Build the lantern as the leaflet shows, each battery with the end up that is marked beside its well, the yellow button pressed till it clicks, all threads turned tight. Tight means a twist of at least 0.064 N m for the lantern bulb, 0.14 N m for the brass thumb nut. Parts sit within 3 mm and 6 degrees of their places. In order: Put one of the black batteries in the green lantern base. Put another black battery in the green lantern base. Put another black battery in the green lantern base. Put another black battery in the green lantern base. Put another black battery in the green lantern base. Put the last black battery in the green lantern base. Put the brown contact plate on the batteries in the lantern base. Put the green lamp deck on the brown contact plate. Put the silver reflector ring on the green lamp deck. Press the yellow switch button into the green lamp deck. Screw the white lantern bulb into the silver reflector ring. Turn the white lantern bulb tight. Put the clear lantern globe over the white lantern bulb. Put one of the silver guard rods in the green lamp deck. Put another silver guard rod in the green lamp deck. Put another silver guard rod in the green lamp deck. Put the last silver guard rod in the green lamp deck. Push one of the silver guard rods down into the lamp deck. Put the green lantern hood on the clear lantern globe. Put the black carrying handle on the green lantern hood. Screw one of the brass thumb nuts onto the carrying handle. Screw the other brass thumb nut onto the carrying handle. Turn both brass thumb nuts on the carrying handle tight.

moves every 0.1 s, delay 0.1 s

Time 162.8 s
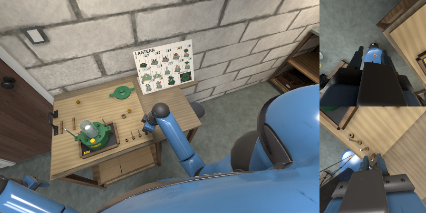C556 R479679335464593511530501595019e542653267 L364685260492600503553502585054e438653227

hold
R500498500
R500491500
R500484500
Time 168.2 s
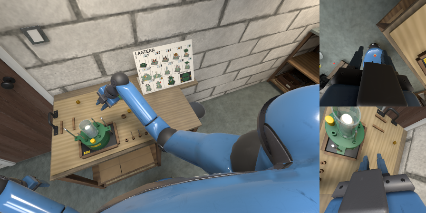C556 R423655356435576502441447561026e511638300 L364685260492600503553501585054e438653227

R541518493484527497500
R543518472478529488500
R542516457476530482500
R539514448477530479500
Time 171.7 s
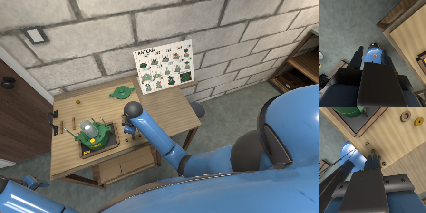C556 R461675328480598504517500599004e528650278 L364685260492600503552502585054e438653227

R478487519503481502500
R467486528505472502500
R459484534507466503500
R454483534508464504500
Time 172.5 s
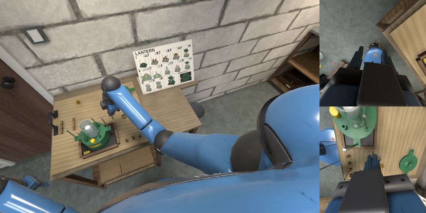C556 R431661349472596500443484580004e503634300 L364685260492600503552502585054e438653227

R446481493502482499500
R452481478499481495500
R462483467497478492500
R475487463495477490500
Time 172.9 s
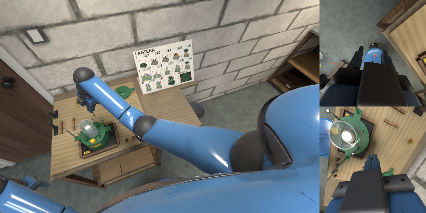C556 R406652345478597492417486554004e481611305 L364685260492600503552502585054e438653227

R486491465494479491500
R493498475495486494500
R496503486497492497500
R498503494
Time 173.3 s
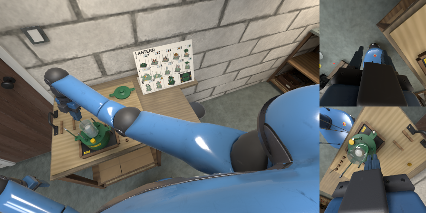C556 R400650333492598482405499532004e474601304 L364686260492600503552501585054e438653227

R500501498
hold
R501500500500500499500
hold
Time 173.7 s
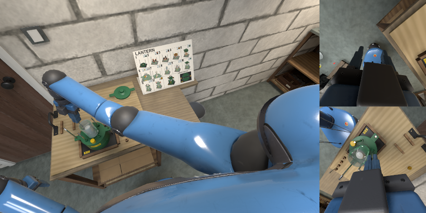C556 R399650331493598480404499529004e473600303 L364685260492600503552502585054e438653227

R500499500
hold
R500502500
R499505500499500501500
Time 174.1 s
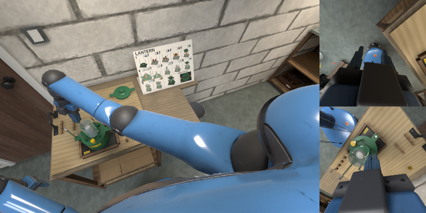C556 R399651331494598480404500529004e472599304 L364685260492600503553502585054e438653227

R499505500
R500504500
R500504500
R500505499
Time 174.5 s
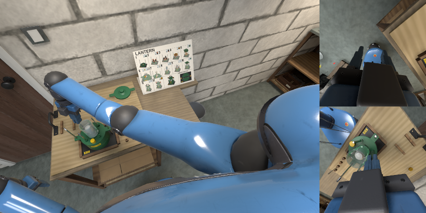C556 R399653331494598479404500529004e473599304 L364685260492600503552502585054e438653227

R500507500
R500508500
R500505500
hold
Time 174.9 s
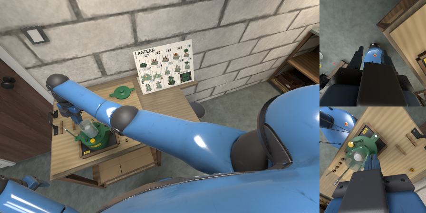C556 R399656331494598479404500529004e473599304 L364685260492600503553502585054e438653227

hold
R500499500500500500510
R500499500500500500507
hold
hold
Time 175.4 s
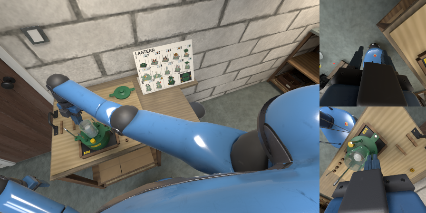C556 R399656331494598479404500529004e473599304 L364685260492600503552502585054e438653227

hold
hold
R501499499
R501492499
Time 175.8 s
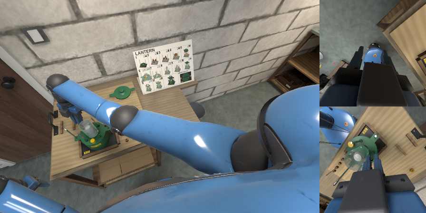C556 R399656331494598479404500529011e473599304 L364685260492600503553502585054e438653227

R500484500
R500479500
R501478501501501500500
R505482504502503502500
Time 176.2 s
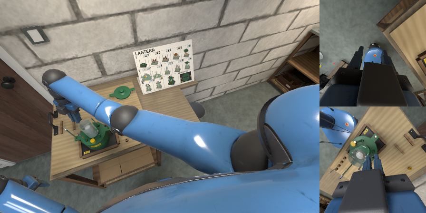C556 R399649331493598480404500529011e473599304 L364685260492600503552502585054e438653227

R510488509503505505500
R518495516505508510500
R524500521507512513500
R528503522507514514500
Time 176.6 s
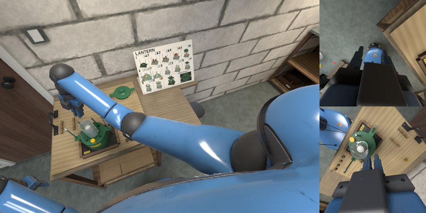C556 R406645338478597490410484541011e483615303 L364686260492600503553501585054e438653227

R535507523506517517500
R544513523505520519500
R550521514501522516500
R553526503496523511500
